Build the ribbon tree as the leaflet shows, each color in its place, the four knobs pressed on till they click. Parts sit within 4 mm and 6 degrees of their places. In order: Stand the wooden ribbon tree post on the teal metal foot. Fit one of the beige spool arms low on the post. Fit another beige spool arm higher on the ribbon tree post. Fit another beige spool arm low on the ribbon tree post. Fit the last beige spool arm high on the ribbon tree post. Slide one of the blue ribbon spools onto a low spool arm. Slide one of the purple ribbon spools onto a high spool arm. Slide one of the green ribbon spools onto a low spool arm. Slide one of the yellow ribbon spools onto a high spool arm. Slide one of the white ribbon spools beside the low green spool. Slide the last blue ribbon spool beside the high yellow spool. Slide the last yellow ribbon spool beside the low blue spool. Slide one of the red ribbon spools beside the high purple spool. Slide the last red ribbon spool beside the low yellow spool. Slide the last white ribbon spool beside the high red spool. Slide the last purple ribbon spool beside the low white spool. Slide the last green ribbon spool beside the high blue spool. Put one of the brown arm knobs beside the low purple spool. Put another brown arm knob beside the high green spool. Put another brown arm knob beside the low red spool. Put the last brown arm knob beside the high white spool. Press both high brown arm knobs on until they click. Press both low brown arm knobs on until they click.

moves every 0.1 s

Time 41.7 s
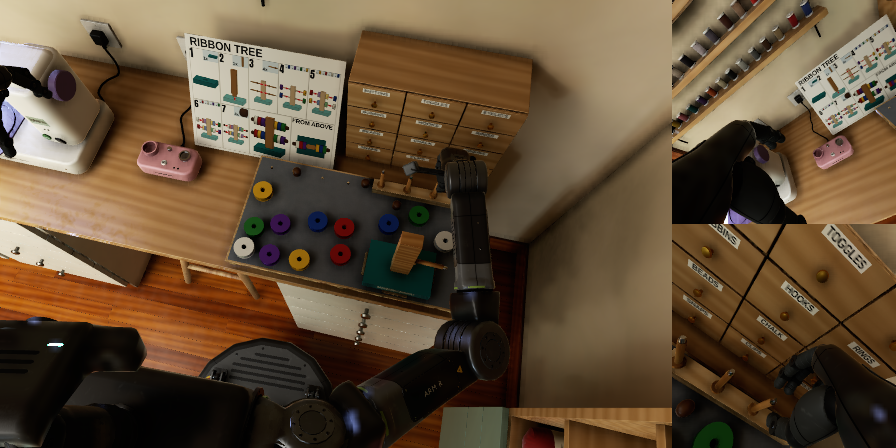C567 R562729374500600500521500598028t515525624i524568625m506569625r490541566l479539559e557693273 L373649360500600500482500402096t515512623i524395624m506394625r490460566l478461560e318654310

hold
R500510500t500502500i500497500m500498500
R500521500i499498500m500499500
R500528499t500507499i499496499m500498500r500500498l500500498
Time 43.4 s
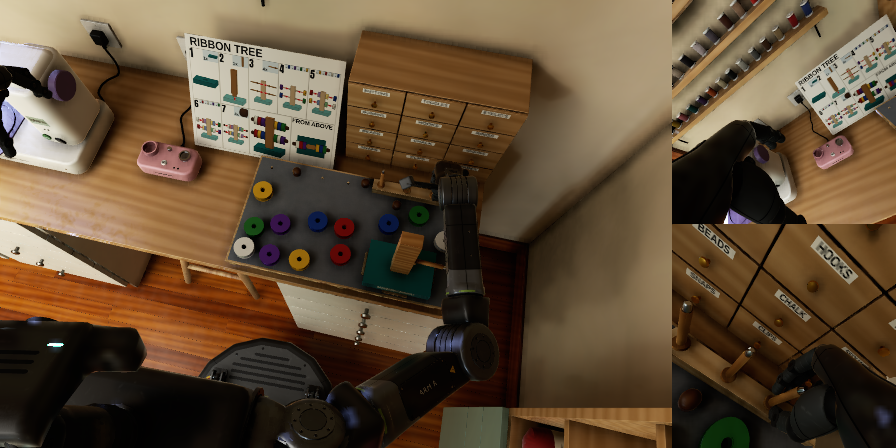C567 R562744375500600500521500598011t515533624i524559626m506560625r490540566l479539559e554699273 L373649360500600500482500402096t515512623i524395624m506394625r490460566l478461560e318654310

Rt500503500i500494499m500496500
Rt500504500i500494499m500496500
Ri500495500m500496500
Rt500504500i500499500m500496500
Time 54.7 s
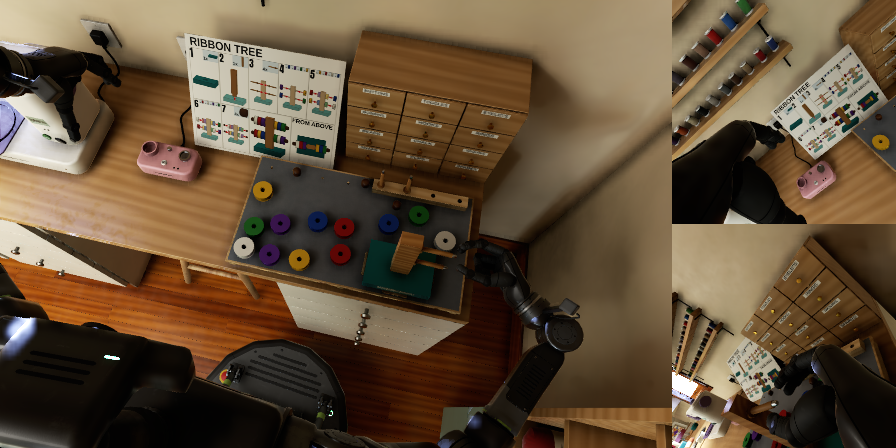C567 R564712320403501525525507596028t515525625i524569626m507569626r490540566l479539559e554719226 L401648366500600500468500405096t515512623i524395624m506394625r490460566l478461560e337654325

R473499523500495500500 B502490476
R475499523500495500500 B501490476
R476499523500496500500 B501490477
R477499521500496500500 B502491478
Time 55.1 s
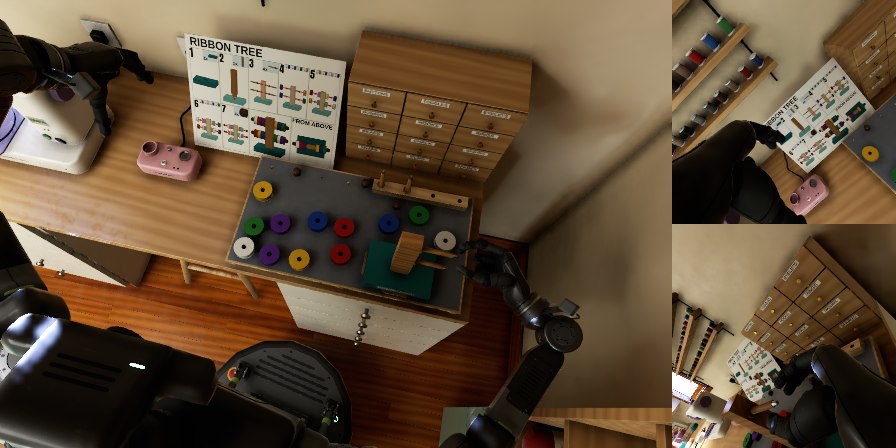C567 R564712320403501526526507596028t515525625i524569626m507569626r490540566l479539559e556721224 L414648368500600500461500408096t515512623i524395624m506394625r490460566l478461560e347654332

R478499520500496500500 L500499499 B502492480
R479499519500496499500 B501492481
R481499517500496499500 B501493483
R484499514500497500500 B501494485
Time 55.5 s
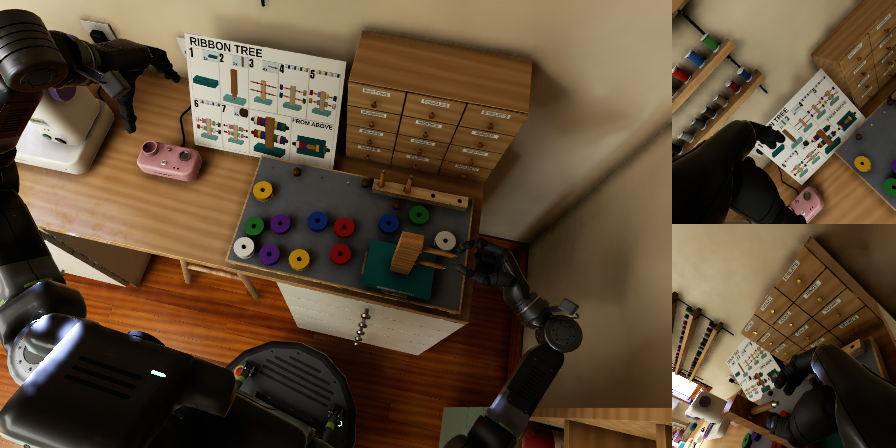C567 R564712320403501525525507596028t515525625i524569626m507569626r490540566l479539559e557722223 L424648369500600500456500410096t515512623i524395624m506394625r490460566l478461560e356654337

R486499512500497500500 B501495487
R489499510500498500500 B500495489
R491499508 B500496492
R494499505500499500500 B500498495
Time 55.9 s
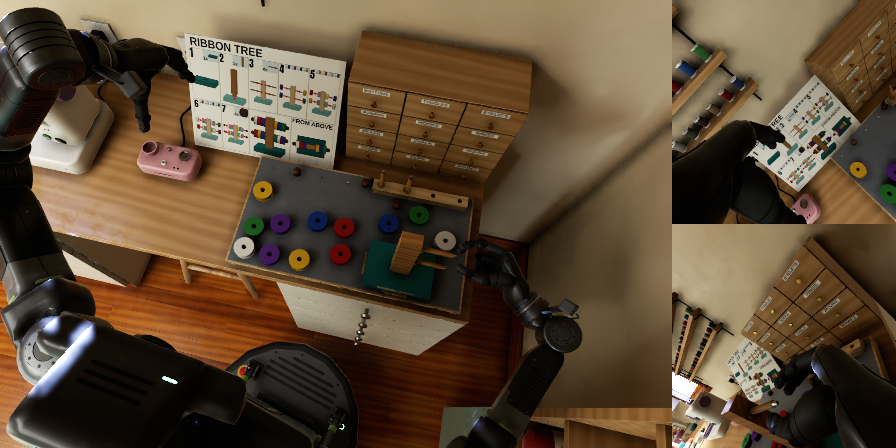C567 R564712320403501526526507596028t515525625i524569626m507569626r490540566l479539559e557723223 L429648369500600500454500411096t515512623i524395624m506394625r490460566l478461560e361654339

hold
hold
hold
hold
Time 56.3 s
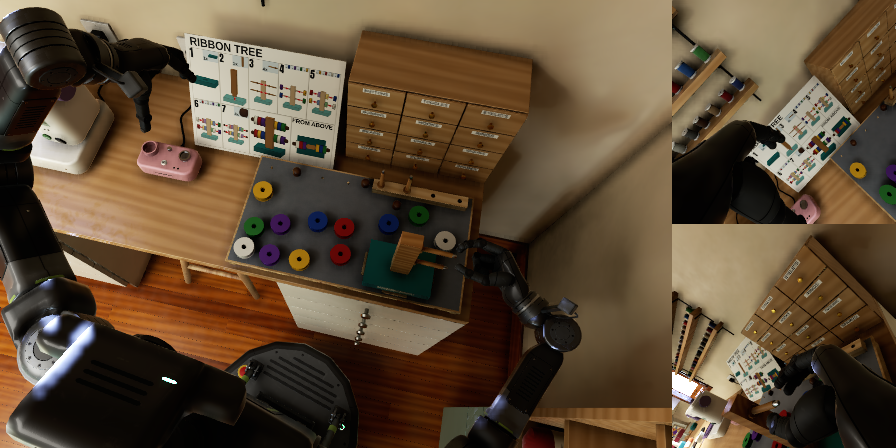C567 R564712320403501525525507596028t515525625i524569626m507569626r490540566l479539559e557723223 L429649370500600500453500411096t515512623i524395624m506394625r490460566l478461560e361654339

hold
L512505501t500498500i500504501m500502500e504496501
L525512503499500501500t500493501i500510501m500507500e512494506
L540520505497500502500t500489501i500514501m500512500
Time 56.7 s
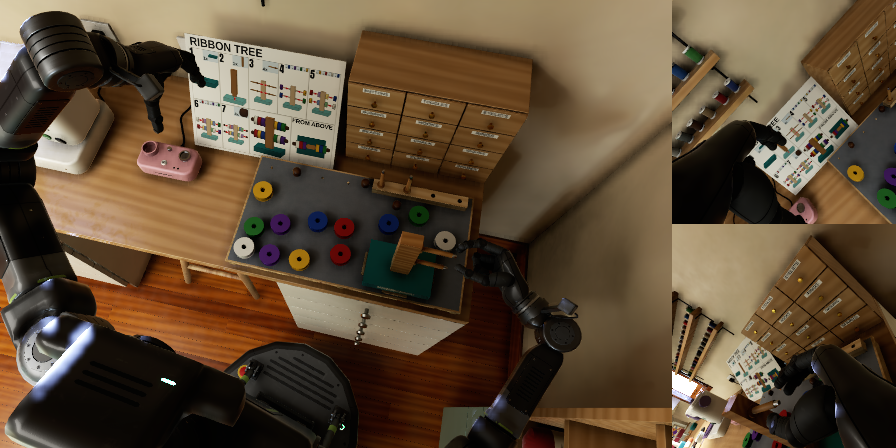C567 R564712320403501525525507596028t515525625i524569626m507569626r490540566l479539559e557723223 L435652370499600499454498411093t515508624i524402626m506398625r490460566l478461559e363653340

L548526506496499502500t500485501i500512500m500512500
L552530507497499502500t500487500i500511500m500512500
L553531506497500502500t500488500i500511500m500512500
L553531505t500487500i500511500m500512500
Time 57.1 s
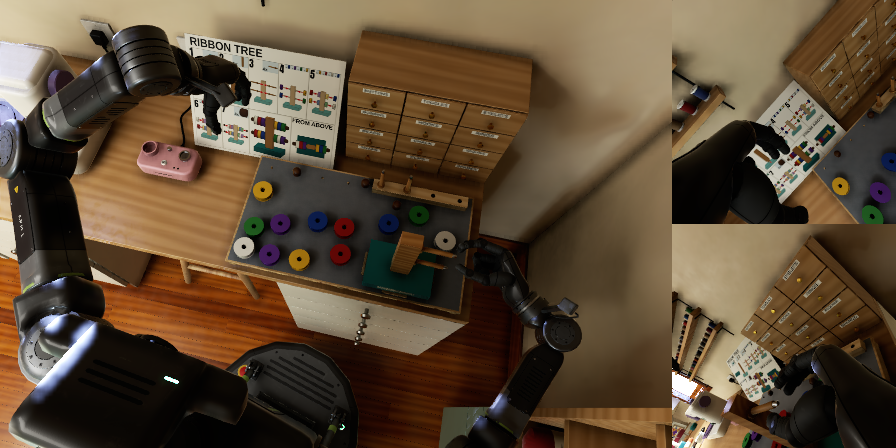C567 R564712320403501525525507596028t515525625i524569626m507569626r490540566l479539559e557723223 L455663373496600493454492411061t515492624i524417626m506414625r490460566l478461559e377654347

L553532505498500501500t500487500i500511500m500512500
L552532505498500501500t500489500i500512500m500512500
L552532504498501501500t500491500i500512500m500512500
L552533504t500491500i500506500m500511500e541510506
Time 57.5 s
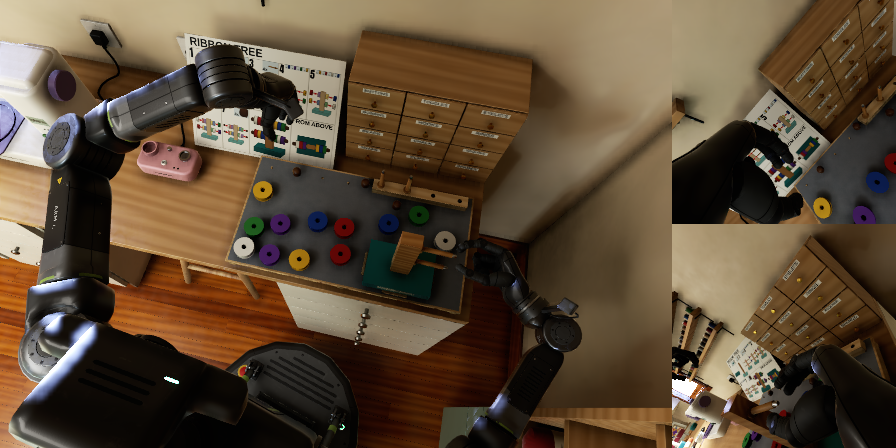C567 R564712320403501525525507596028t515525625i524569626m507569626r490540566l479539559e557723223 L475676375494599490454489412033t515478624i524431626m506429625r490460566l478461559e394659351

L551532504500502500500t500498500i500504500m500505500e538510503
L551532504t500497500m501503500e539511501
L551533503500502499500t500498499i500503499m500502499e540513499
L551534503501502499500t501488497i499507498m500506498r500500498l501500498e541513497
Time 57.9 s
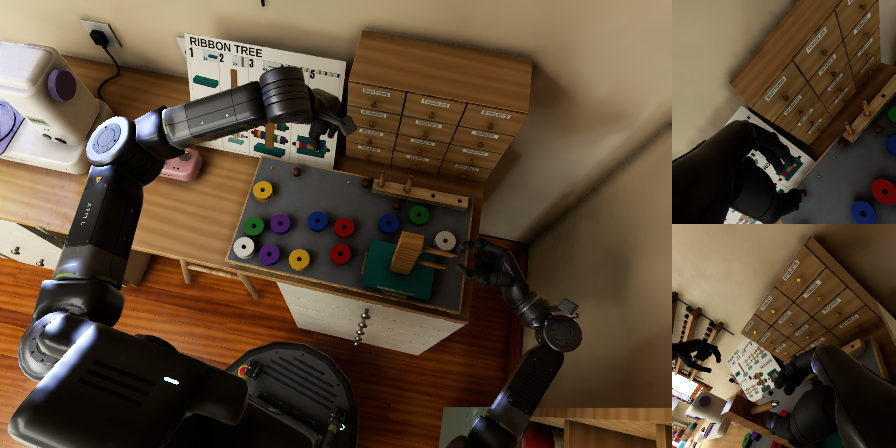C567 R564712320403501525525507596028t515525625i524569626m507569626r490540566l479539559e557722223 L495689376494599490452488413024t515474624i524435625m506434625r490460566l478461559e410662352

L551533503501503498500t500499500i500501500m500501500r500501500l501500500
L551533503502503498500t500493498i499503499m500503499r500500499l500500499
L550534502502503498500t499504502i500496501m500497501r500500501l500500501
L549534502503503498500m500498501
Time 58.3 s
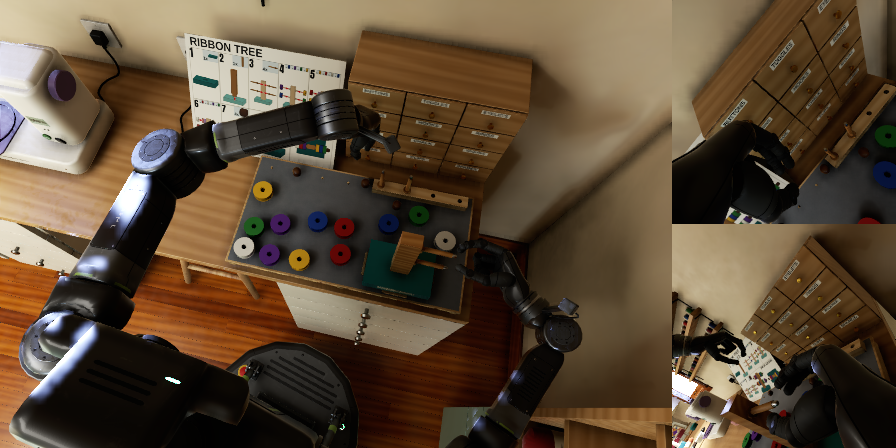C567 R564712320403501525525507596028t515525625i524569626m507569626r490540566l479539559e557723223 L516702377494599491448490415019t515470624i523436625m506436625r490460566l479461559e426667349

L549535502503504498500i501497501
L548536502504504497500t500501500
L547537502504504497500
L543537501505504496500e539511478
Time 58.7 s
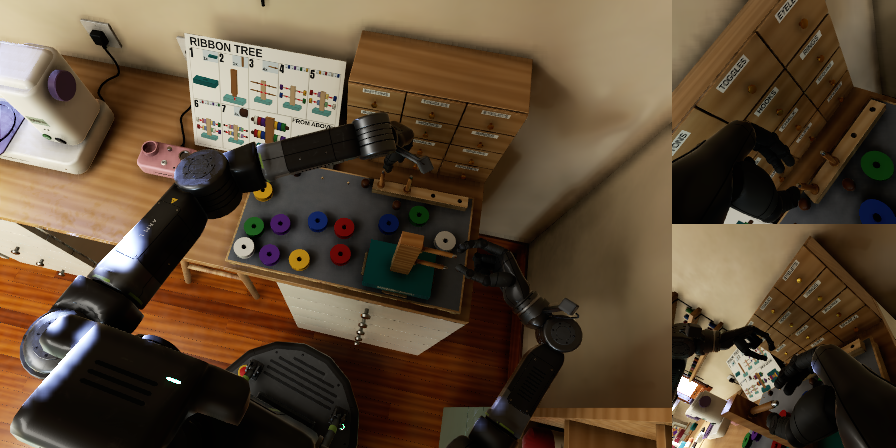C567 R564712320403501525525507596028t515525625i524569626m507569626r490540566l479539559e557723223 L534717378496600496443494418023t515472624i524434625m506434625r490460566l479461559e443673342

L537537500505505496500e535506479
L526531500504504497500e526501483
L515524501e519501486
L506513502e510499492
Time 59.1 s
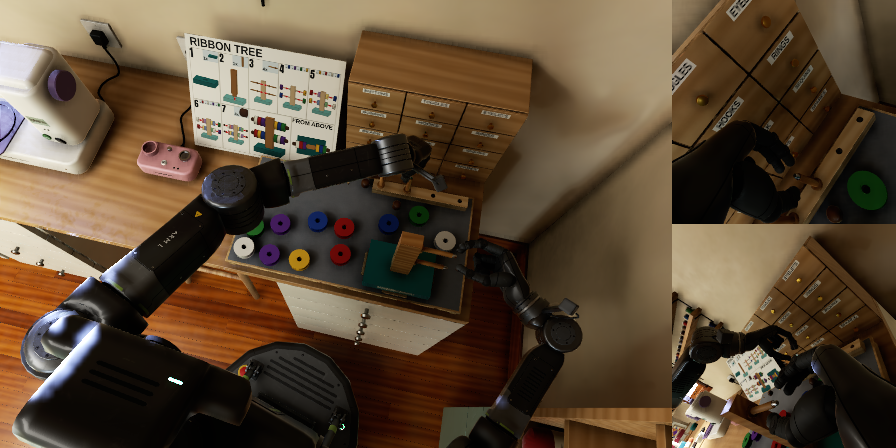C567 R564712320403501525525507596028t515525625i524569626m507569626r490540566l479539559e557723223 L544729378499600500440499420023t515472624i524434625m506434625r490460566l479461559e454674335

L501505501501500499500e504500497
hold
hold
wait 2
L498498499
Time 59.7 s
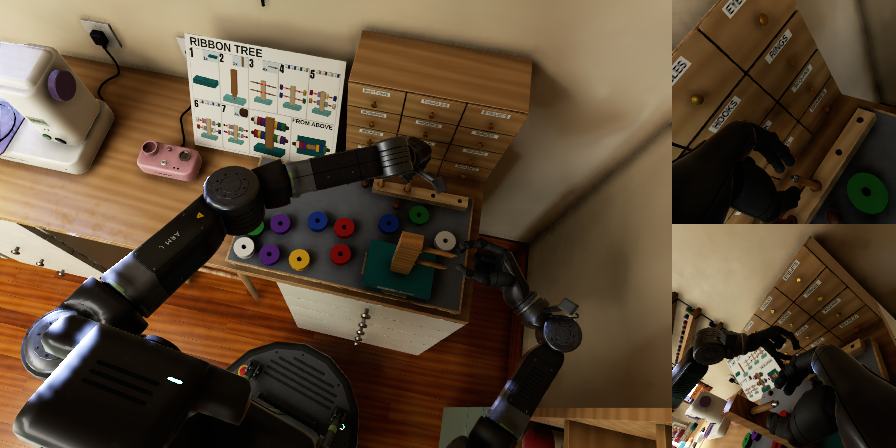C567 R564712320403501525525507596028t515525625i524569626m507569626r490540566l479539559e557723223 L545729379499600500440500420023t515472624i524434625m506434625r490460566l479461559e455674334

L497497499
hold
hold
hold
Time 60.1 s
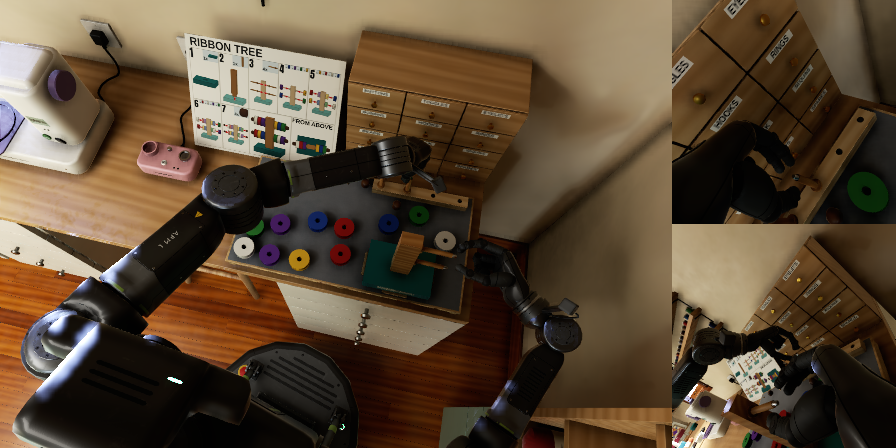C567 R564712320403501525525507596028t515525625i524569626m507569626r490540566l479539559e557723223 L544729379499600500440500420023t515472624i524434625m506434625r490460566l479461559e454674335

L499507499
L499515499
L498521499
L498520499
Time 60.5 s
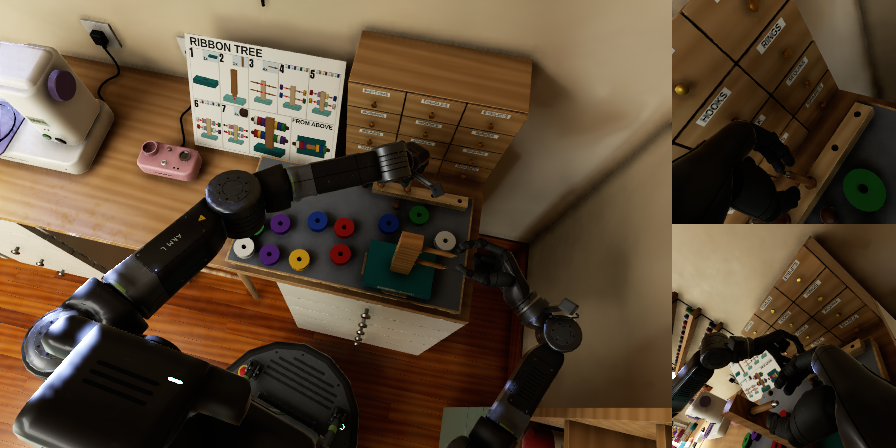C567 R564712320403501525525507596028t515525625i524569626m507569626r490540566l479539559e557723223 L544735379499600500440500420023t515472624i524434625m506434625r490460566l479461559e455676334

L498519499
L499519499
L499517499
L499515499
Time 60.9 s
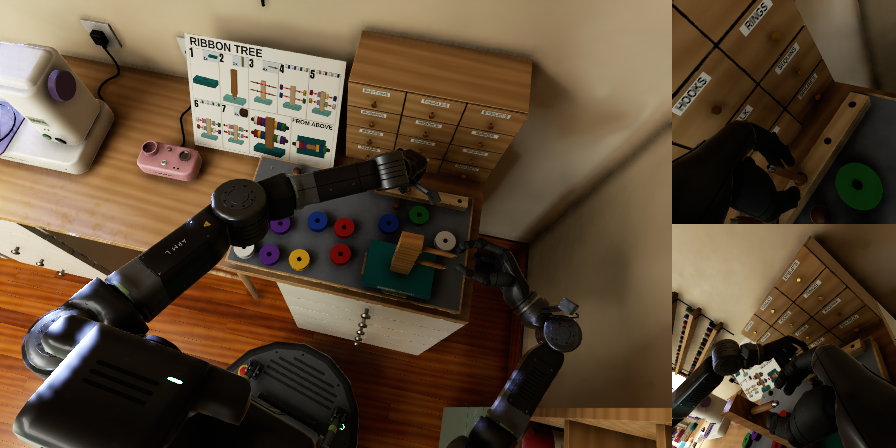C567 R564712320403501525525507596028t515525625i524569626m507569626r490540566l479539559e557723223 L545742378499600500440500420023t515472624i524434625m506434625r490460566l479461559e456680332

L498508500
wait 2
L498499499
hold
Lt500495500i500505500m500505500
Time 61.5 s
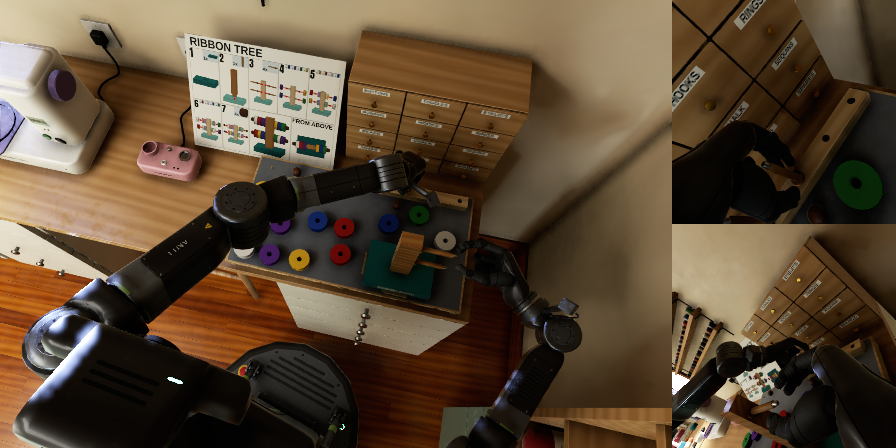C567 R564712320403501525525507596028t515525625i524569626m507569626r490540566l479539559e557723223 L544744379499600500440500420023t515472624i524434625m506434625r490460566l479461559e456682331

hold
Li500506500m500506500
Lt500496500i500506500m500506500
Lt500496500i500506500m500506500
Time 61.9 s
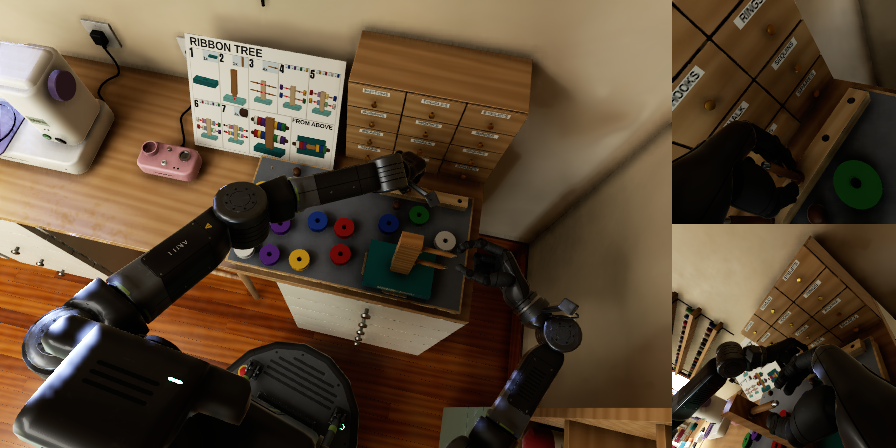C567 R564712320403501525525507596028t515525625i524569626m507569626r490540566l479539559e557723223 L544744379499600500440500420011t515467624i524441626m506441626r490460566l479461559e456682331

Lt500496500i500506500m500506500
Lt500496500i500506500m500506500
Lt500496500i499501499m500505499
Lt500499500i499503499m500502499
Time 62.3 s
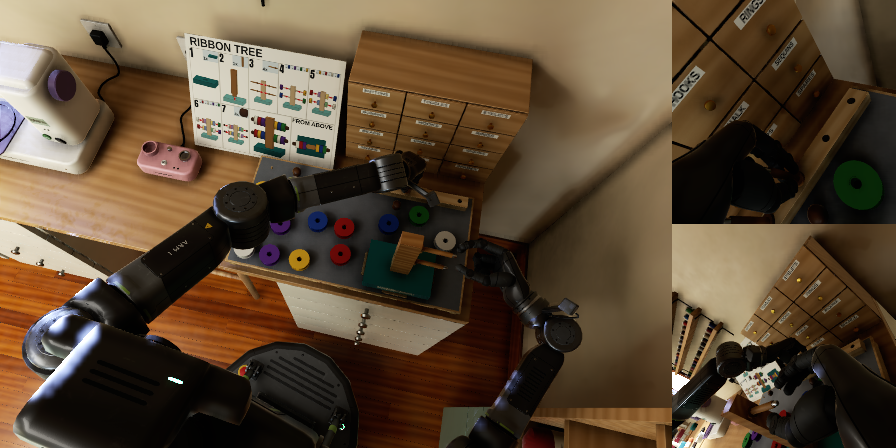C567 R564712320403501525525507596028t515525625i524569626m507569626r490540566l479539559e557723223 L544744379499600500440500420002t515463625i525446626m506447626r490460566l479461559e456682331

Lt501495498i499504498m500502498r500500499
Lt501491497i499507498m500504498r500500497l500500497
Lt501490497i498507498m500505498l501500497
L498493499r500500497
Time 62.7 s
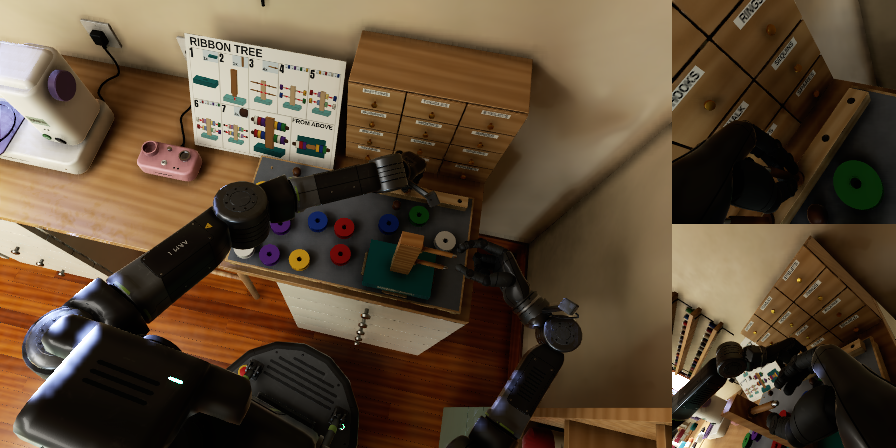C567 R564712320403501525525507596028t515525625i524569626m507569626r490540566l479539559e557723223 L544744379499600500440500420000t515462624i525446626m506448625r490460564l479461557e456682331

L498482500i498507498r500500497l501499498
L498474500498500497500t501491497i498508497l500500498
L497471499496499494500r500500497l500500498
L495473497494498490500r500500497l500500498
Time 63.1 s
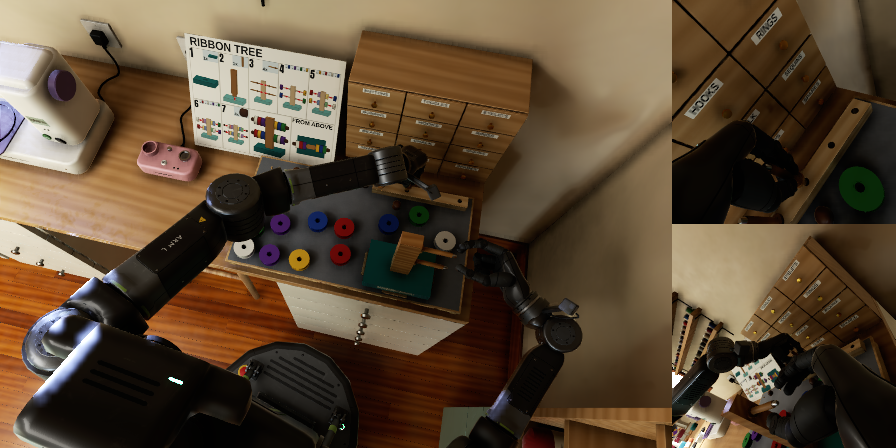C567 R564712320403501525525507596028t515525625i524569626m507569626r490540566l479539559e557723223 L544736378503600498440500420000t515462624i524446626m506449625r490460561l479460555e453679334

L492476494493498486500e468498521
L489480491491497483500t501490497r500499497l500499498e461504521
L487484488490497481500e458509519
L486488485490497481500
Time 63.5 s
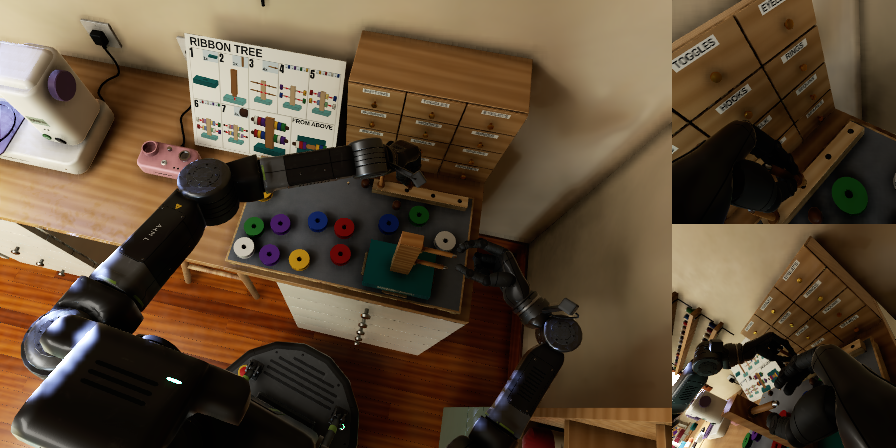C567 R564712320403501525525507596028t515525625i524569626m507569626r490540566l479539559e557723223 L542729375524596488444504417000t515462624i524446626m506449625r490459558l479459552e439680342

L485492484490497481500r499499499l500499499
L485495482490496481500
L484498481490496482500
L483499480490496482500r500498499l500500499
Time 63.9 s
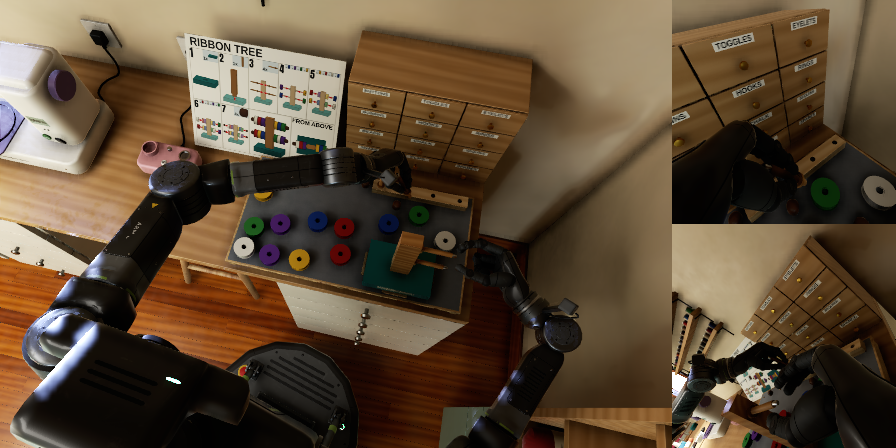C567 R564712320403501525525507596028t515525625i524569626m507569626r490540566l479539559e557723223 L538726368547586479449506414000t515462624i524446626m506449625r490459557l478458552e424688345

L482501479490496482500
L482503478490496481500
L482504477490496481500
L481505476490495481500e468536481
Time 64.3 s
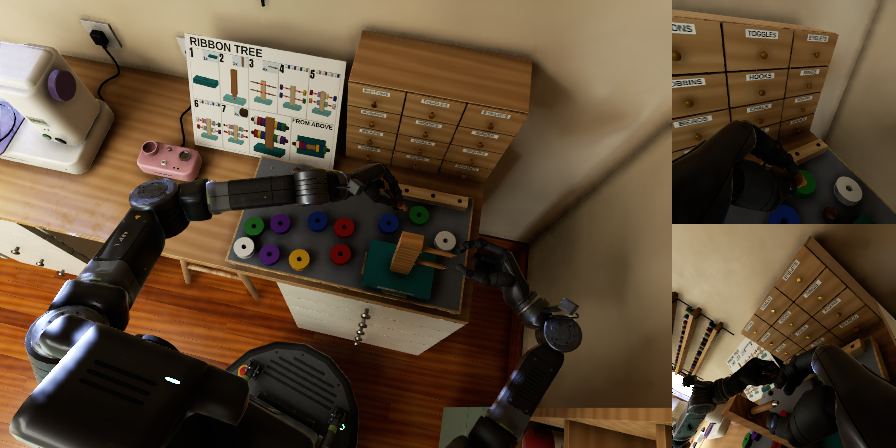C567 R564712320403501525525507596028t515525625i524569626m507569626r490540566l479539559e557723223 L532726360567568472456507411000t515462624i524446626m506449625r490457556l478458551e410701342

L481505475490495482500
L481506474490495482500
L480507474491495482500
L480508473491494481500
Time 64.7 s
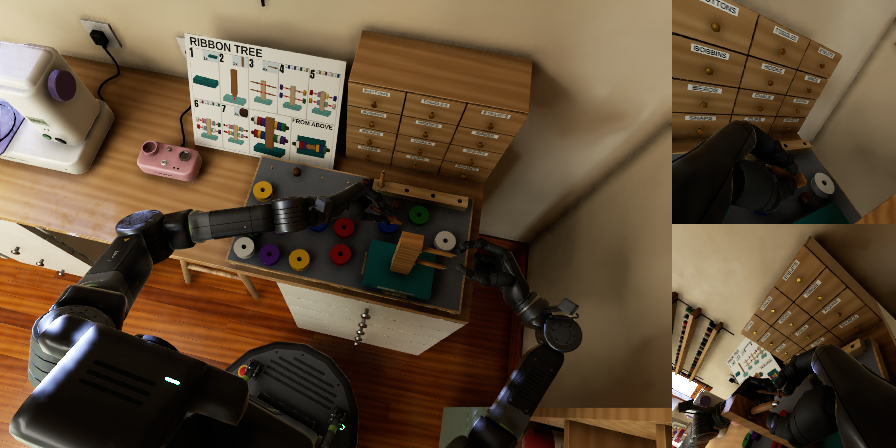C567 R564712320403501525525507596028t515525625i524569626m507569626r490540566l479539559e557723223 L525728350583547470463505407000t515462624i524446626m506449625r490457556l478458551e399716331

L481507472491494481500
L482507471491494481500
L482507471491493481500
L485508473492493482500
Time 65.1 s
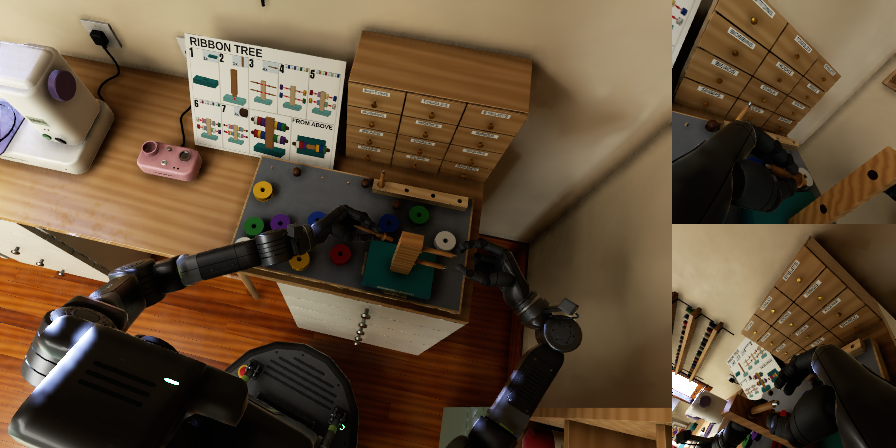C567 R564712320403501525525507596028t515525625i524569626m507569626r490540566l479539559e557723223 L519730340594521473472501404000t515462624i524446626m506449625r490457556l478458551e392732309

L488507475493493483500
L494505480494494486500
L500504485496495489500
L503502491498497493500
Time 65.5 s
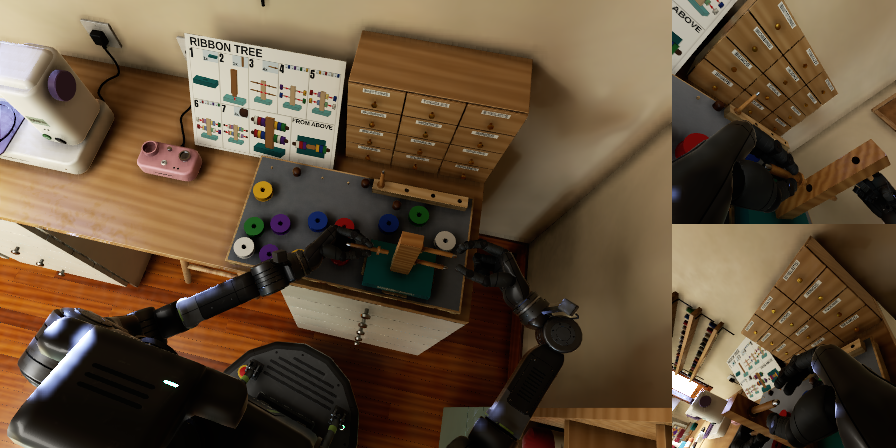C567 R564712320403501525525507596028t515525625i524569626m507569626r490540566l479539559e557723223 L516731332598501480480498402000t515462624i524446626m506449625r490457556l478458551e394740286

L502501496
L500500500499500499500
hold
hold
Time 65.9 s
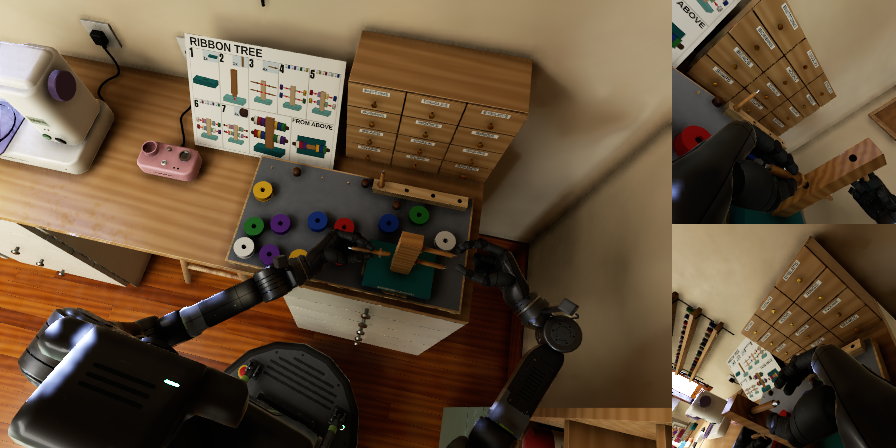C567 R564712320403501525525507596028t515525625i524569626m507569626r490540566l479539559e557723223 L517732331598498481481498402000t515462624i524446626m506449625r490457556l478458551e395741283

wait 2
Lm500502499
hold
L499500501
hold
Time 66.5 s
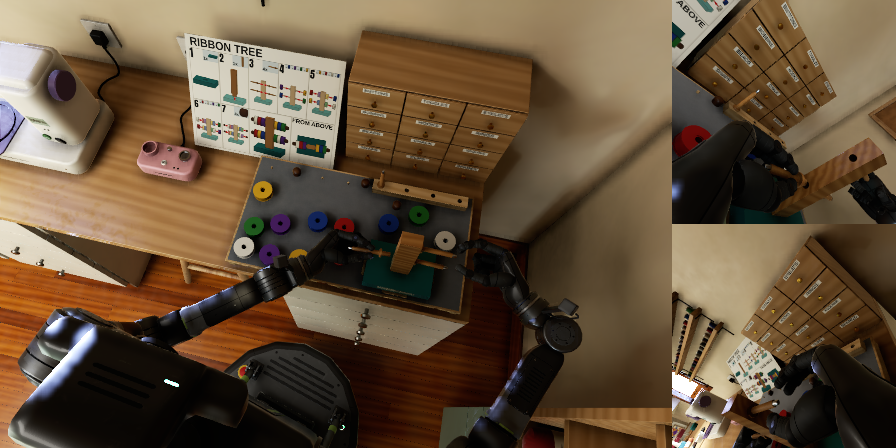C567 R564712320403501525525507596028t515525625i524569626m507569626r490540566l479539559e557723223 L517732331598498481481497402000t515462624i524446626m507448625r490457556l478458551e395741283

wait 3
L500499500
L501499500500501500500
L502500500500502500500
L502500501500503500500
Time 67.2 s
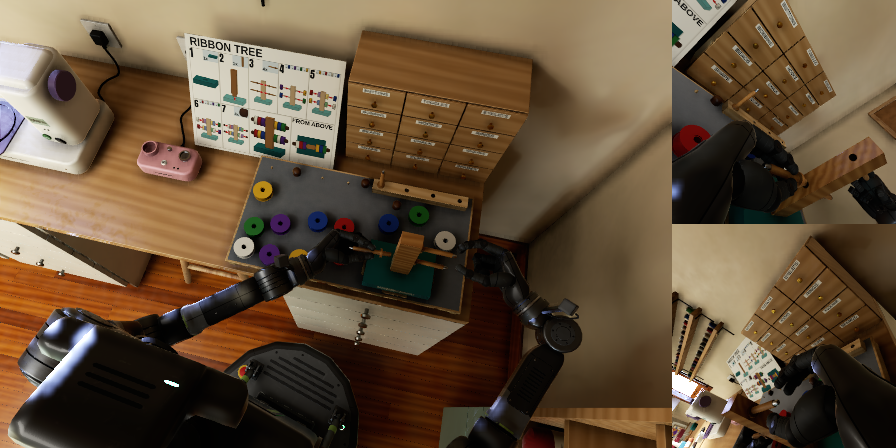C567 R564712320403501525525507596028t515525625i524569626m507569626r490540566l479539559e557723223 L518732331598498479479498402000t515462624i524446626m507448625r490457556l478458551e395741285

L502500501
L502499501500502500500t501491497m499504498
L503500500500502501500
L503500500
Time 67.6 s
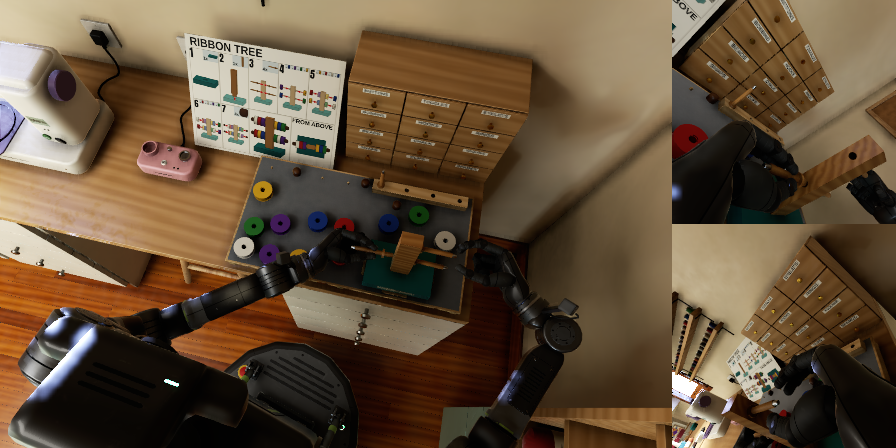C567 R564712320403501525525507596028t515525625i524569626m507569626r490540566l479539559e557723223 L519732331597498477476497403000t515462624i524446626m506449625r490457556l478458551e395740288

L504500499
L505499499
L505499498
L505499499
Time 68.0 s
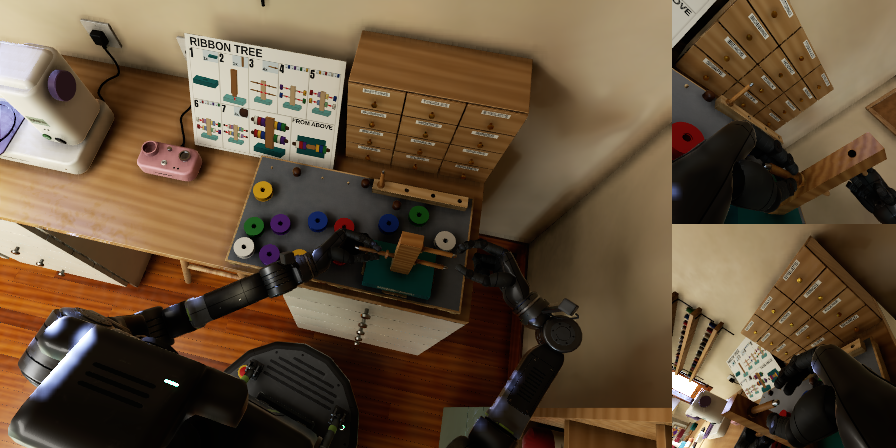C567 R564712320403501525525507596028t515525625i524569626m507569626r490540566l479539559e557723223 L521732331597499476476497403000t515462624i524446626m506449625r490457556l478458551e397740288

L505499498
L505499499
L505500499
L504500499
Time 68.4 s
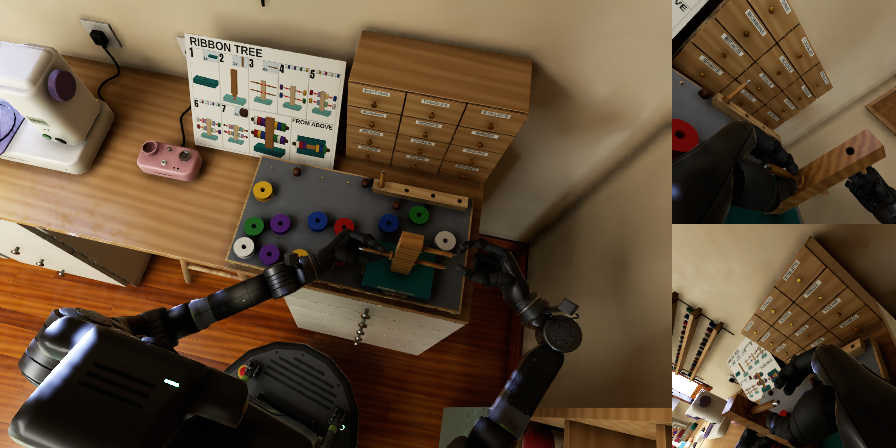C567 R564712320403501525525507596028t515525625i524569626m507569626r490540566l479539559e557723223 L523732330597499476476497403000t515462624i524446626m506449625r490457556l478458551e399741288

L504499499
L503499499
hold
hold
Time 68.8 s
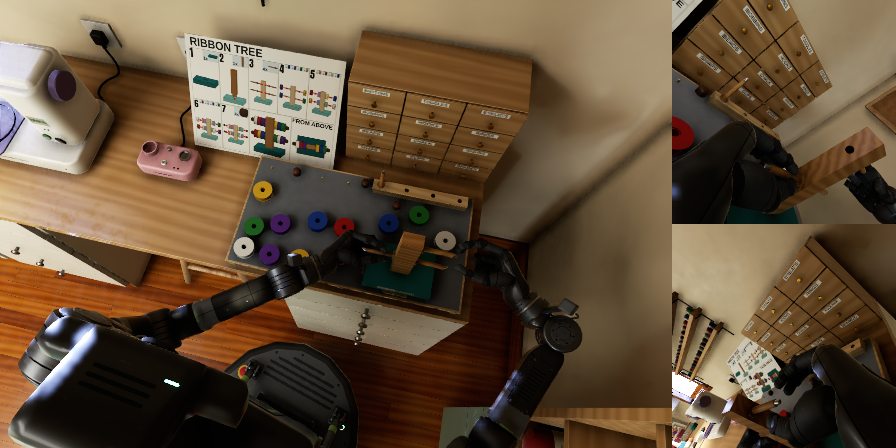C567 R564712320403501525525507596028t515525625i524569626m507569626r490540566l479539559e557723223 L525732330597499476476497403000t515461624i524446626m506449625r490457556l478458551e401741288

hold
Lt501495499i499504499m500501500
Lt500501500i500501500m500501500
Li500499500m500499500
Lt500502500i500498500m500498500
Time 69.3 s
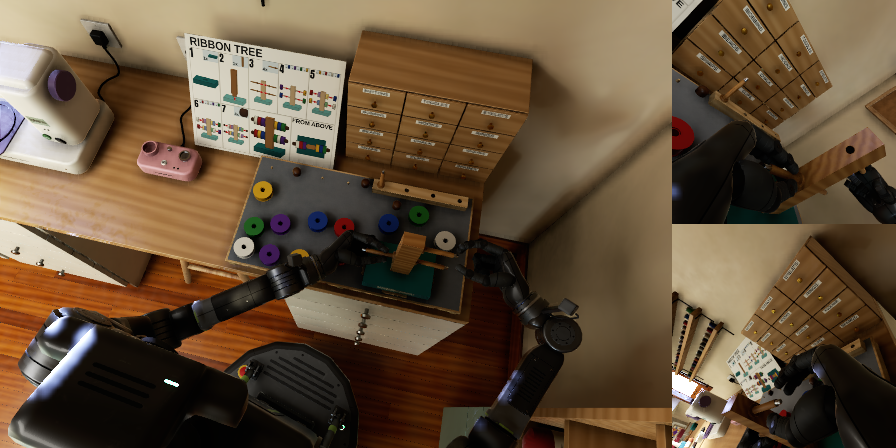C567 R564712320403501525525507596028t515525625i524569626m507569626r490540566l479539559e557723223 L525732330597499476476497403001t515463624i525446626m506449625r490457556l478458551e401741288

Lt500502500m500497500
Lt500503500i499497500m500496500
Lt500508500i500490499m500488500r500502504l500501503
Lt500511500i499487499m500484500r500501503
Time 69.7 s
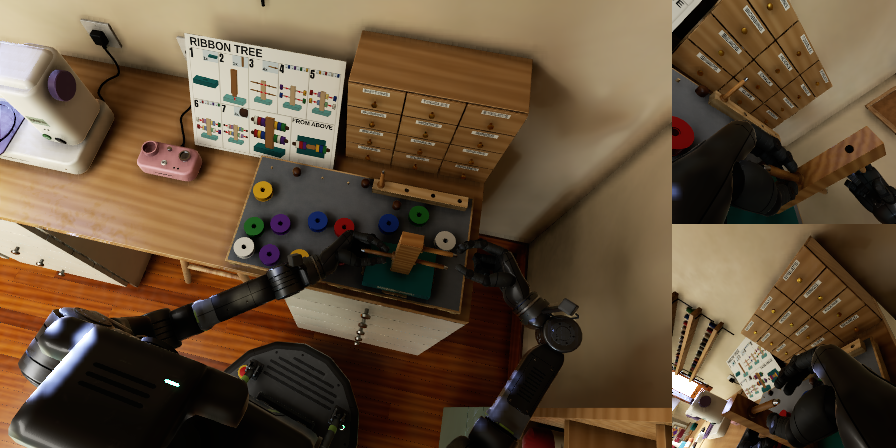C567 R564712320403501525525507596028t515525625i524569626m507569626r490540566l479539559e557723223 L525732330597499476476497403009t514467624i524441626m506443625r490457557l478459551e401741288

Lt500508500i500490499m500488500r500502507l501502506
Ll501501504
Lr500500504l500500503
Lr500500502l500500502
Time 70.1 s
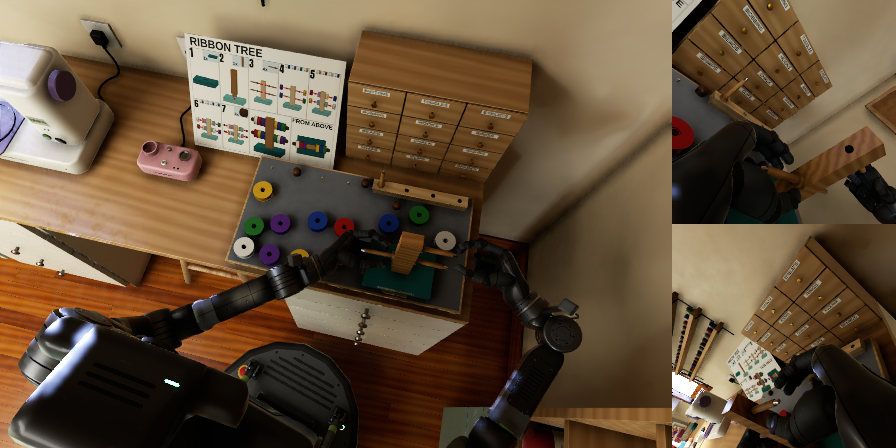C567 R564712320403501525525507596028t515525625i524569626m507569626r490540566l479539559e557723223 L525732330597499476476497403028t514474624i524431625m506432625r490459563l478460557e401741288

L493499502r500500502
L480499505
L467499508r500500502l501500501
L460500509l501500501
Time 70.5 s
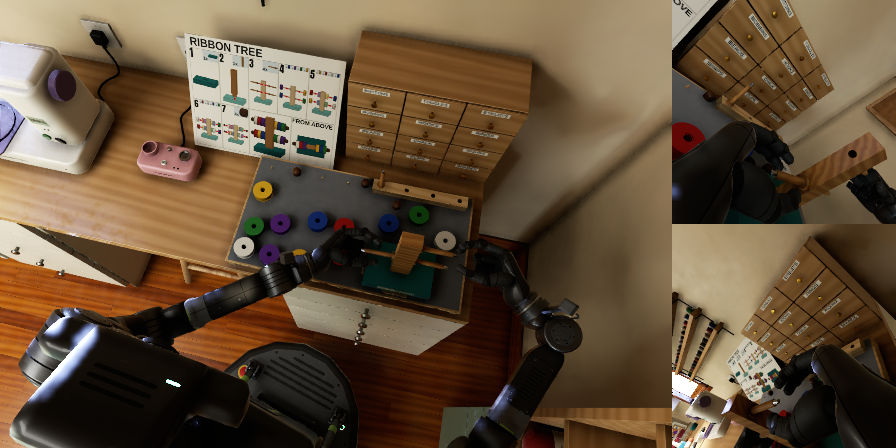C567 R564712320403501525525507596028t515525625i524569626m507569626r490540566l479539559e557723223 L519732331597499476476497403028t514475624i524431625m506432625r490459565l478461558e395740289

L463498511501501503500
L474496513503502510500
L486494517505502516500r500501500e478478545
L495493521505502519500
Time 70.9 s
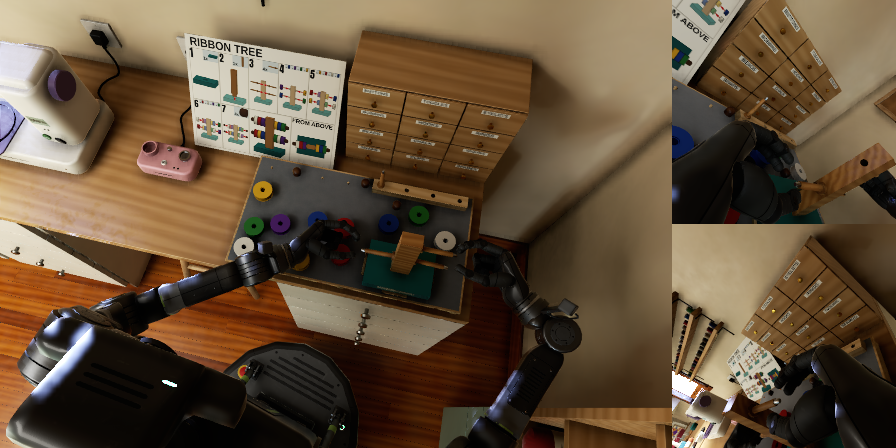C567 R564712320403501525525507596028t515525625i524569626m507569626r490540566l479539559e557723223 L508732336596511475475498403028t514475624i524431625m506432625r490459566l479461559e383734298

L500493524505502520500
L504493526506502521500
L507492527506501521500
R499499500 L509492527506501521500
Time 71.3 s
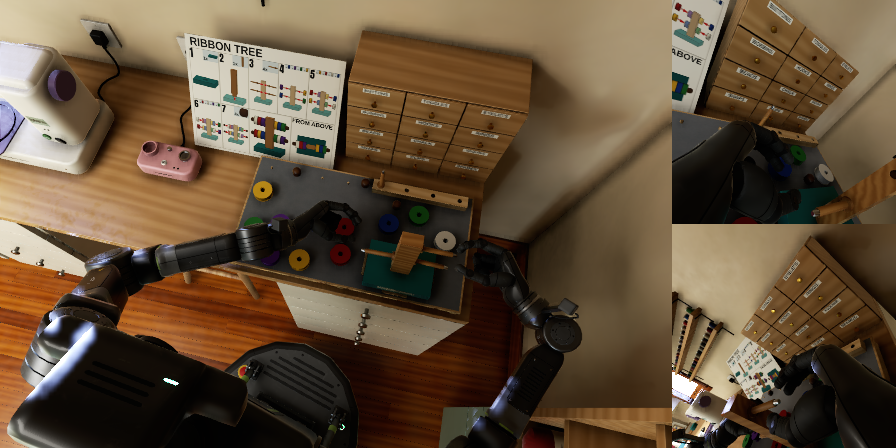C567 R564712320403501525526507596028t515525625i524569626m507569626r490540566l479539559e557723223 L509731345589538475474498404028t514475624i524431625m506431625r490460566l479461559e383723319

L510492527506501521500
L512492527506501521500
L513492527506501521500
L514492526506501521500e533469530
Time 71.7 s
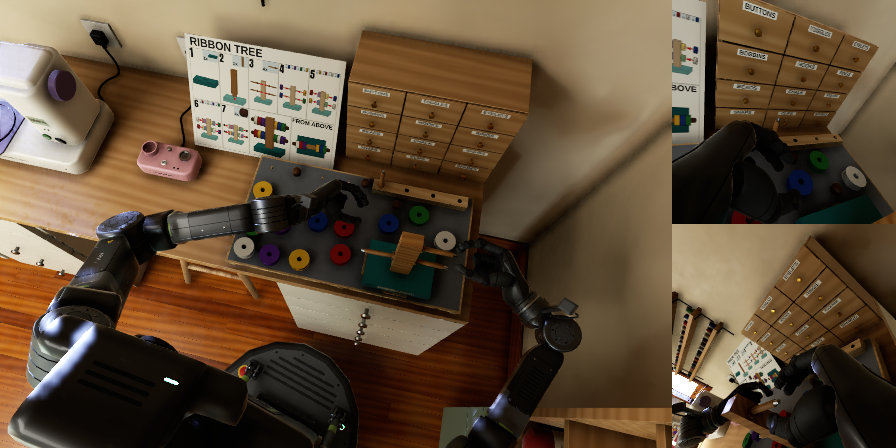C567 R564712320403501525525507596028t515525625i524569626m507569626r490540566l479539559e557723223 L513729356575562478473498404028t514475624i524431625m506431625r490460566l479461559e393712333

L515492526506501520500e535470526
L515492526507500520500e538470522
L515494525507500520500
L515494524507499521500
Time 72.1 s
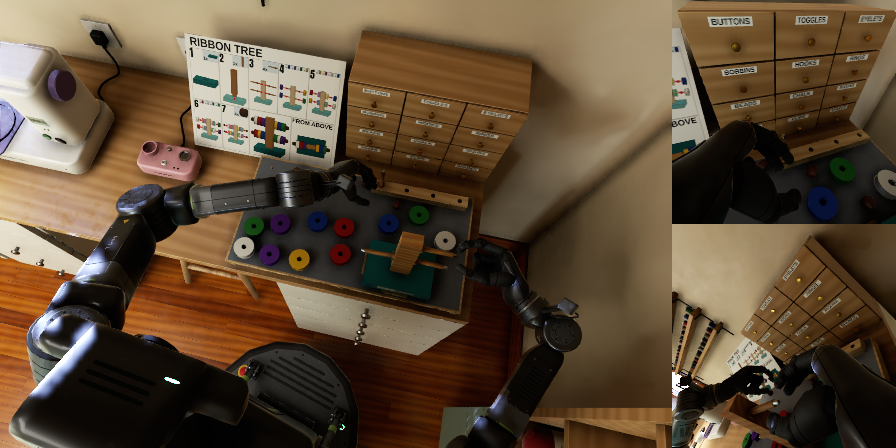C567 R564712320403501525525507596028t515525625i524569626m507569626r490540566l479539559e557723223 L519728366556581483473499404028t514475624i524431625m506431625r490460566l479461559e407701342

L516495524506499521500
L516495523506499521500
L515497522506499521500
L514498520506499520500
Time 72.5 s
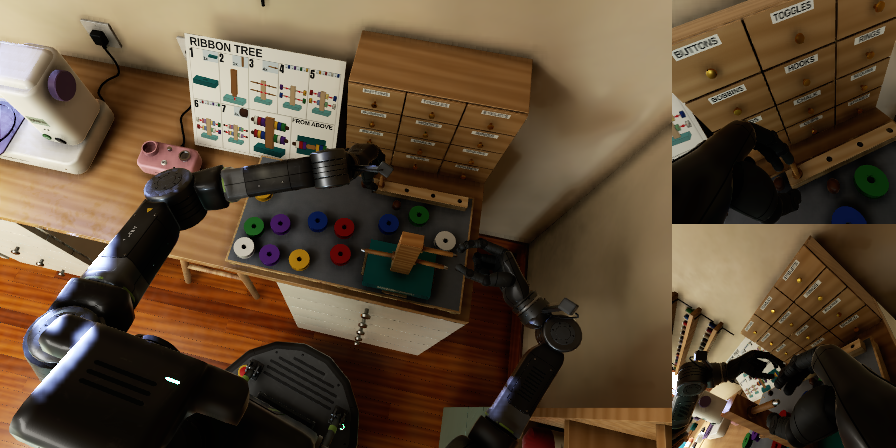C567 R564712320403501525525507596028t515525625i524569626m507569626r490540566l479539559e557723223 L524727376531595490474499403028t514475624i524431625m506431625r490460566l479461559e424691344

L513499517506499519500
L511501514506498518500
L508503509505498516500
L505504505504499513500
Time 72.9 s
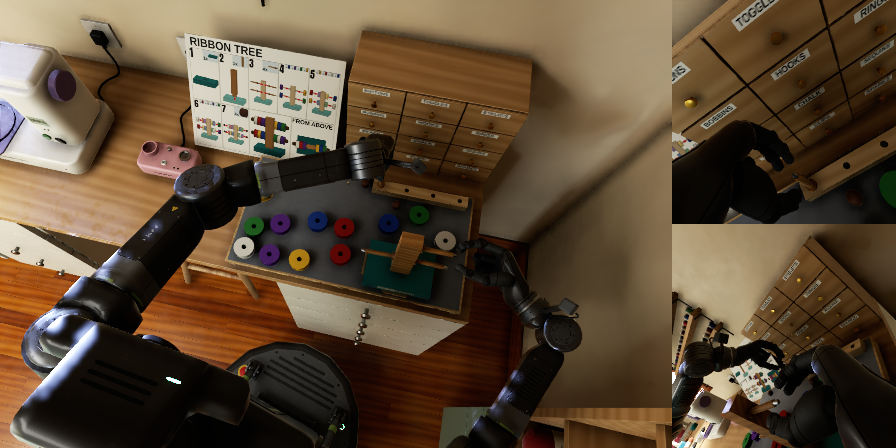C567 R564712320403501525525507596028t515525625i524569626m507569626r490540566l479539559e557723223 L528728382507600497476499403028t514475624i524431625m506431625r490460566l479461559e440683341

L502503502503499508500
hold
hold
hold
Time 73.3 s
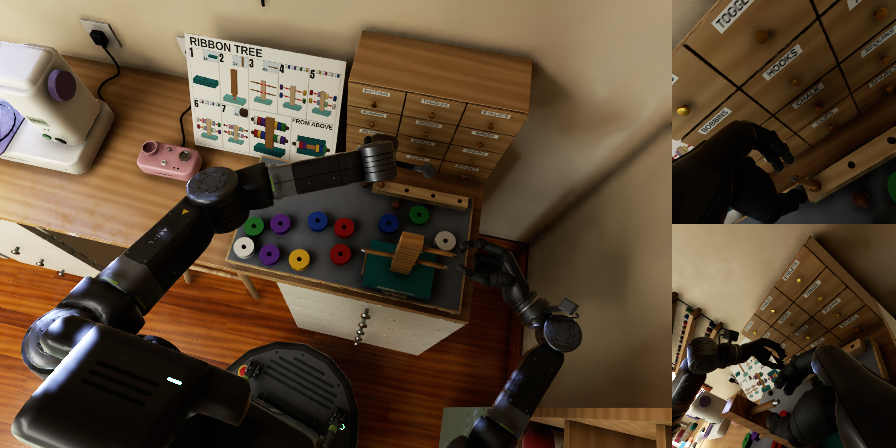C567 R564712320403501525525507596028t515525625i524569626m507569626r490540566l479539559e557723223 L529729383500600500477500403028t514475624i524431625m506431625r490460566l479461559e445682339

hold
hold
L498498499
hold
hold
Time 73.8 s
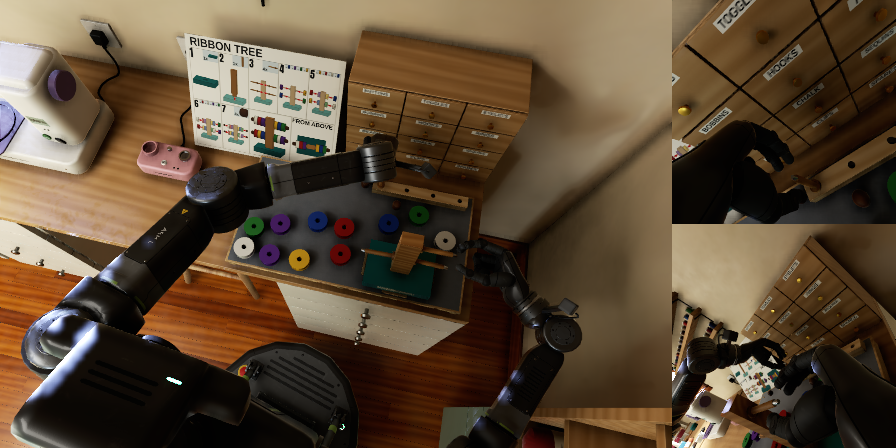C567 R564712320403501525525507596028t515525625i524569626m507569626r490540566l479539559e557723223 L528729382500600500477500403028t514475624i524431625m506431625r490460566l479461559e445682339

hold
L499507499t501498500i500502500m501502500
L499516499t501497499i499501500m501501500
L499521499t501492498i499503499m500503499r500499498l500500499
